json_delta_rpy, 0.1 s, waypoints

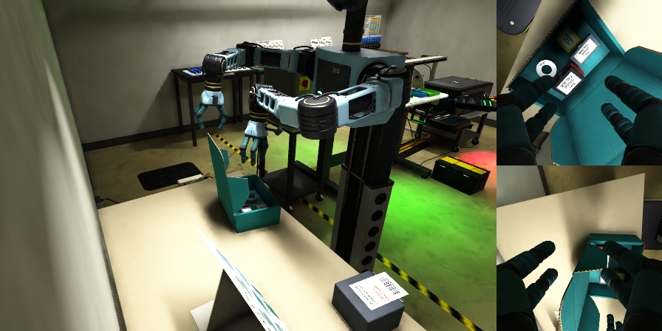R 515 -176 289, 14 0 -99, -99 0 -14, 52, tips 19 -34 131, 19 34 131, -19 35 131, -19 -35 131. L 410 11 215, 18 13 -98, 70 68 22, 55, tips 18 36 131, 19 -35 130, -19 -36 131, -19 35 131. Base. Camera 748 928 689, -29 -84 -46, -94 33 -1

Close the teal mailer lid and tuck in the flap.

{"right": {"position": {"x": 0.2, "y": -0.3, "z": -0.2}, "rotation": {"roll": -0.1, "pitch": 0.0, "yaw": 0.0}, "grip": 0.47, "thumb": {"thumb_x": 0.0, "thumb_y": -0.2, "thumb_z": 0.0}, "index": {"index_x": 0.0, "index_y": 0.4, "index_z": 0.0}, "middle": {"middle_x": 0.0, "middle_y": -0.6, "middle_z": 0.1}, "ring": {"ring_x": 0.0, "ring_y": 0.1, "ring_z": 0.4}}, "left": {"position": {"x": 44.4, "y": 28.8, "z": 59.7}, "rotation": {"roll": 7.7, "pitch": -5.7, "yaw": -34.1}, "grip": 0.50, "thumb": {"thumb_x": 0.0, "thumb_y": 0.0, "thumb_z": -0.5}, "index": {"index_x": 0.0, "index_y": -0.5, "index_z": 0.0}, "middle": {"middle_x": 0.0, "middle_y": -1.0, "middle_z": 0.0}, "ring": {"ring_x": 0.0, "ring_y": 1.0, "ring_z": 0.0}}, "base": {"forward": 0.0, "left": -0.1, "turn_left": 0.0}}
